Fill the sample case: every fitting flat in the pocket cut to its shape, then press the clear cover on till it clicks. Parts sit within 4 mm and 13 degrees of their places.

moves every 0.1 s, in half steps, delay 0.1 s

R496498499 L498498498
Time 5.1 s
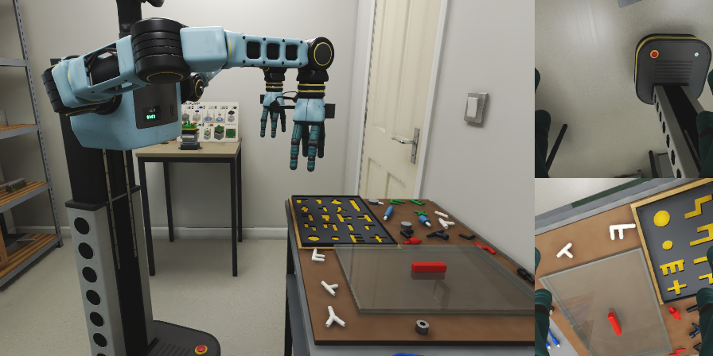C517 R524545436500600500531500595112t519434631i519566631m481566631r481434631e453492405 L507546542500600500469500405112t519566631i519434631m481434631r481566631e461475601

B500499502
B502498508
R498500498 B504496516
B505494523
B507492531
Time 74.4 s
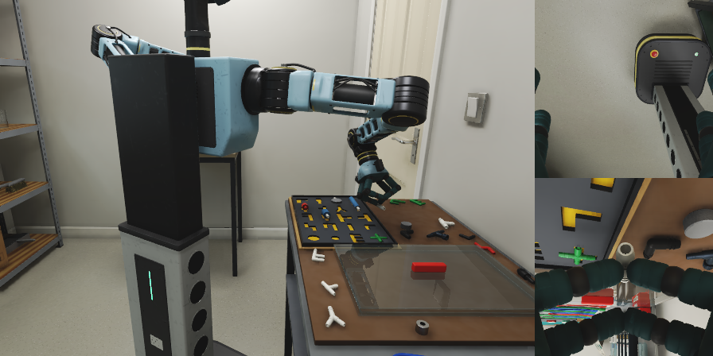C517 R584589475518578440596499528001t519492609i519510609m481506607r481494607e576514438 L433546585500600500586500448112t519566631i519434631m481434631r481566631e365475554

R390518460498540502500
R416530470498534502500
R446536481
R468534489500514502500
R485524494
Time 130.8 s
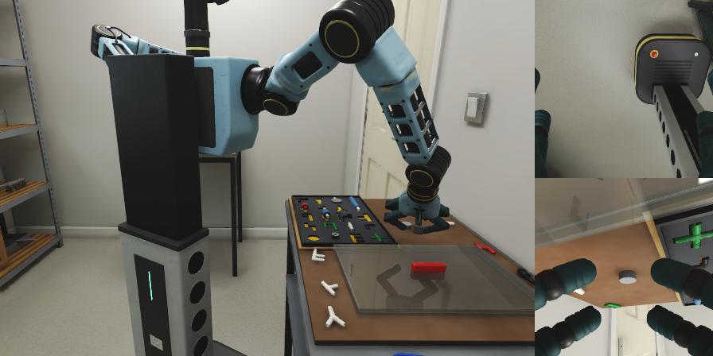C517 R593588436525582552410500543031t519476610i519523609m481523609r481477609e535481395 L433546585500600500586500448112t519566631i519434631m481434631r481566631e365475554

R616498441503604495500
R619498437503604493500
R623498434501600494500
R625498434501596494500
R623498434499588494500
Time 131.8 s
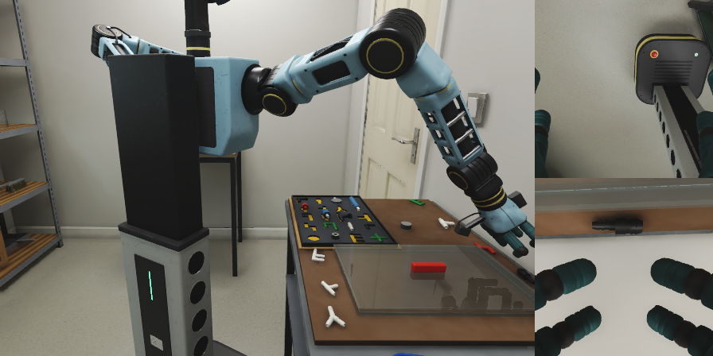C517 R639589410562578496507500600031t519476610i519523609m481523609r481477609e554487405 L433546585500600500586500448112t519566631i519434631m481434631r481566631e365475554

R513520496
hold
hold
R498500502500500500500
hold
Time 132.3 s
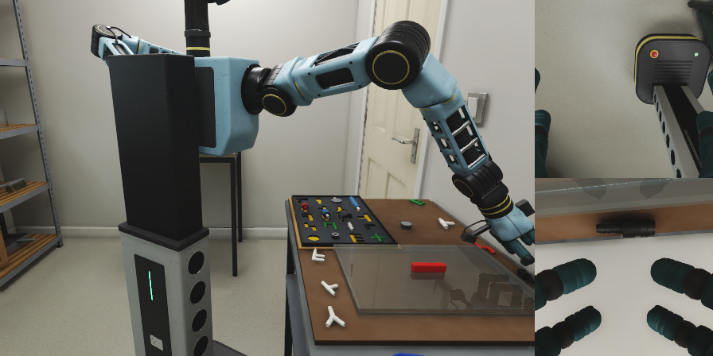C517 R642593409563578493511500599031t519476610i519523609m481523609r481477609e557492407 L433546585500600500586500448112t519566631i519434631m481434631r481566631e365475554

R498498500
hold
hold
R504504499t500491507i500510508m500510508r500490508
R512510498t500489508i500512509m500513509r500488509
R520518497500498500500t500490507
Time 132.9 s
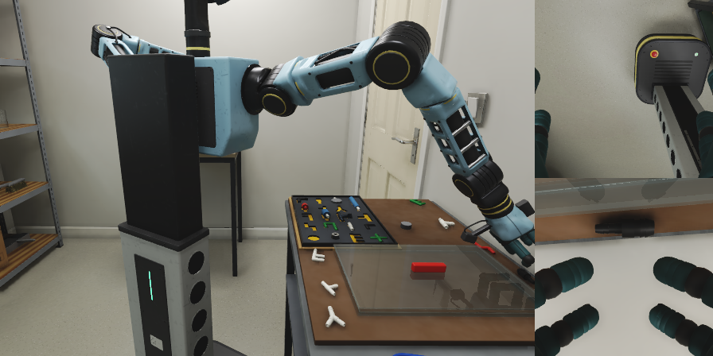C517 R642593409562578493511500599040t519472614i519528614m481528613r481472613e558492407 L433546585500600500586500448112t519566631i519434631m481434631r481566631e365475554

R524524496i500506503
R524530498
R522532496500498498500
R516530497
R508526499
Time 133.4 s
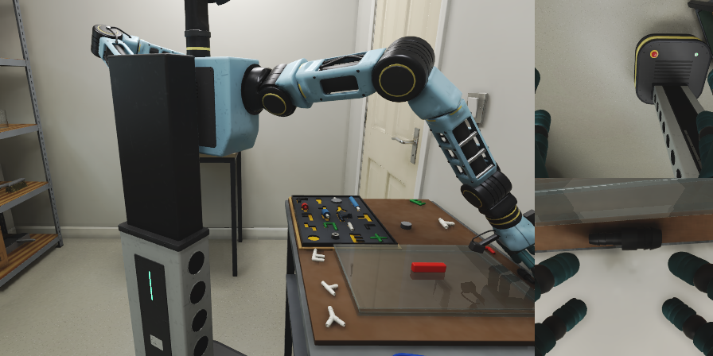C517 R647598409562578493510500599055t519464619i519536618m481536618r481465618e562498410 L433546585500600500586500448112t519566631i519434631m481434631r481566631e365475554

R502520500
R498514500
hold
R498502498
hold
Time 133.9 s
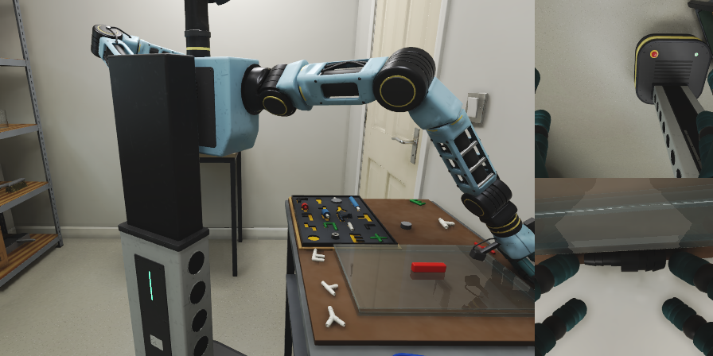C517 R648602409563577494510500600055t519464619i519536618m481536618r481465618e563502410 L433546585500600500586500448112t519566631i519434631m481434631r481566631e365475554

hold
hold
Rt500499500
hold
R496500501
hold
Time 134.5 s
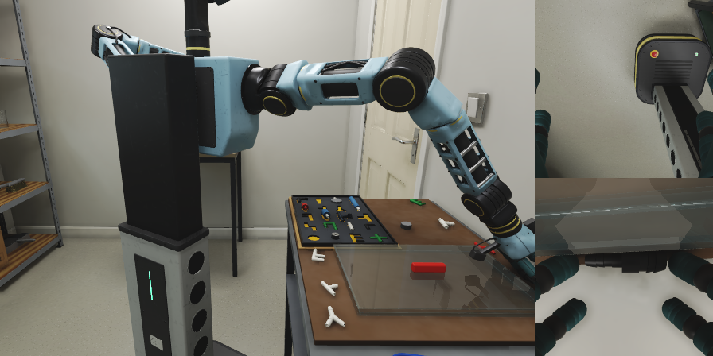C517 R648603408563577494510500600055t519464618i519536618m481536618r481465618e563502410 L433546585500600500586500448112t519566631i519434631m481434631r481566631e365475554

hold
hold
hold
hold
Rt500511491i500490491m500489491r500510491
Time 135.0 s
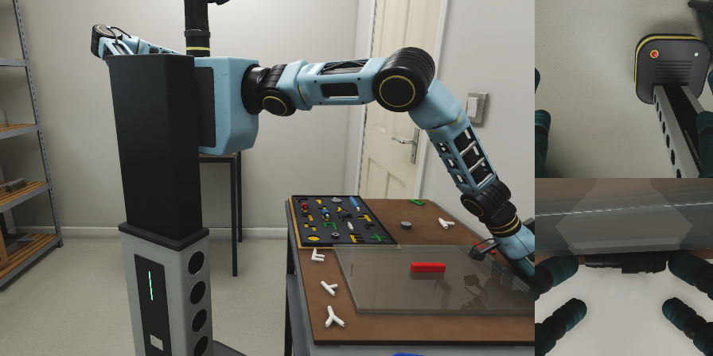C517 R648603409563577494510500600056t519464618i519536618m481536618r481465618e563502410 L433546585500600500586500448112t519566631i519434631m481434631r481566631e365475554

Rt500512491i500489491r500511491
R500498500500500500500t500510493i500489493m500490493r500510493
Rt500500502i500499501m500500502r500500502
Rt500501501i500495500m500500503r500500503
Rt500504499i500491497m500497501r500503501
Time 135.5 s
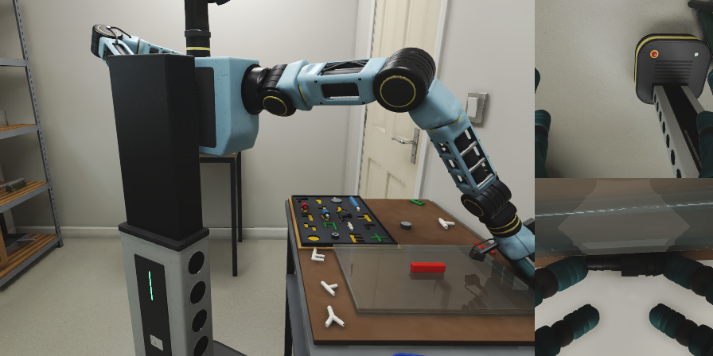C517 R648603409563578494510500600045t519470614i519531615m481526612r481474612e563502410 L433546585500600500586500448112t519566631i519434631m481434631r481566631e365475554

R498496498t500506498m500495499r500505499
R498494498t500507497i500491496m500495498r500505498
R498488498i500491496
R498480498
R496472501
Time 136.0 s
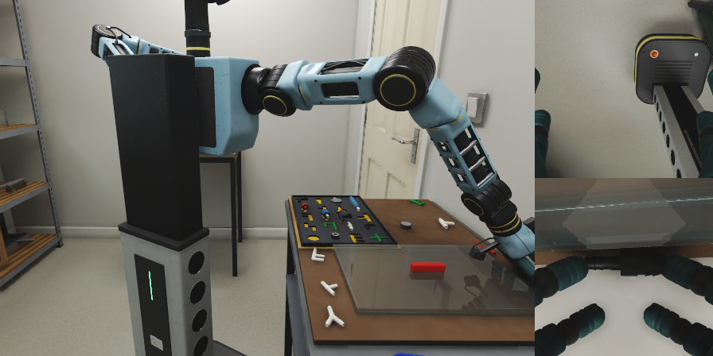C517 R648602409563578494510500600043t519471613i519530614m481521611r481479611e563502410 L433546585500600500586500448112t519566631i519434631m481434631r481566631e365475554

R494464503
R488454512
R476442524
R456440548
R433448572500498500500
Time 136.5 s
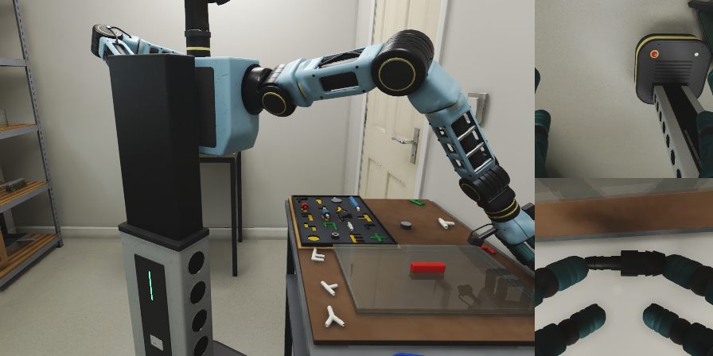C517 R646594411563578493510500599043t519471613i519530614m481521611r481480611e561495410 L433546585500600500586500448112t519566631i519434631m481434631r481566631e365475554

R413464596
R398480615
R390490625500496500500
R387496631
R385498632e501516494
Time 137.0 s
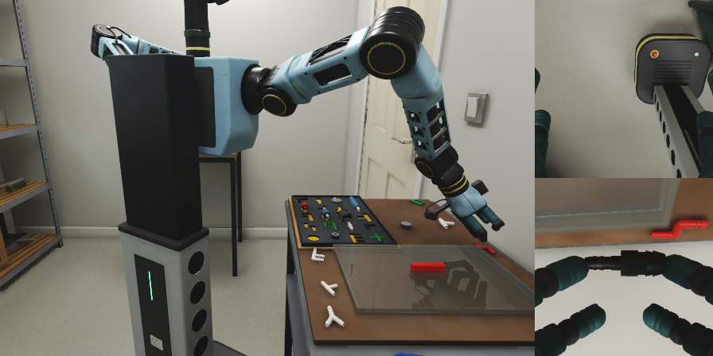C517 R628588432563578494509501600043t519471613i519530614m481521611r481480611e554487405 L433546585500600500586500448112t519566631i519434631m481434631r481566631e365474554

R383500634502496500500e515528504
R383498634e526538512
R385498632502496500500e538548522
R385498632
R384500630500496500500
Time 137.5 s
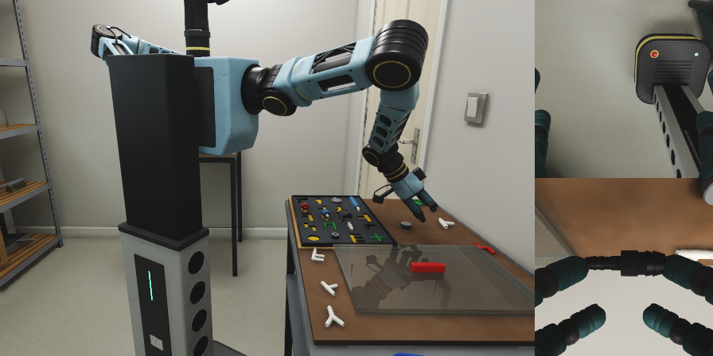C517 R605588459563577495507501600043t519471613i519530614m481521611r481480611e557492406 L433546585500600500586500448112t519566631i519434631m481434631r481566631e365474554

R385498632
R384498630500496500500
R386498629500496500500
R384498630500496500500
R386498629502496500500
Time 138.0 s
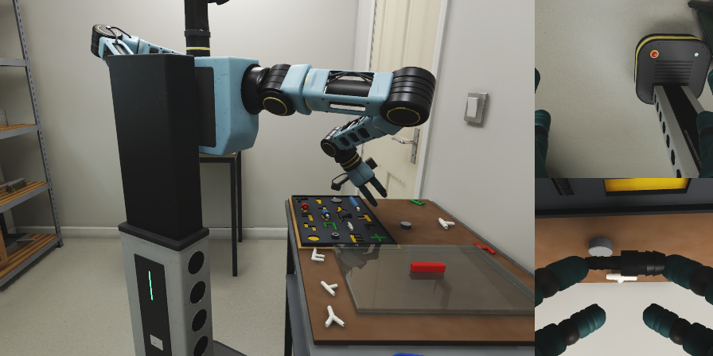C517 R585588483563577496505501600043t519471613i519530614m481521611r481480611e570511420 L433546585500600500586500448112t519566631i519434631m481434631r481566631e365474554

R384500628502494500500e516616653
R388500625
R392500618500494500500
R405506606
R423520584
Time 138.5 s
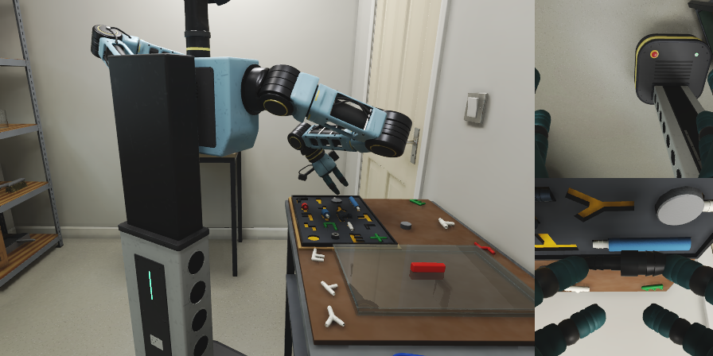C517 R563588510563577498502501600043t519471613i519530614m481521611r481480611e573534450 L433546585500600500586500448112t519566631i519434631m481434631r481566631e365475554

R443532559
R465536534
R482532515502498502500
hold
hold
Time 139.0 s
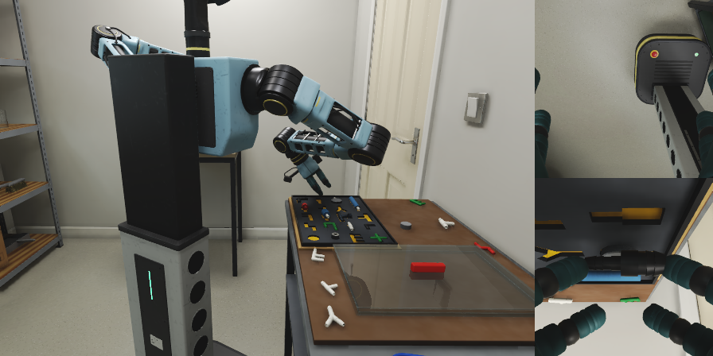C517 R552594522563577499501501600043t519471613i519530614m481521611r481480611e567543466 L432546586500600500586500448112t519566631i519434631m481434631r481566631e364475554

hold
R500500498500498500500
hold
hold
R500504498
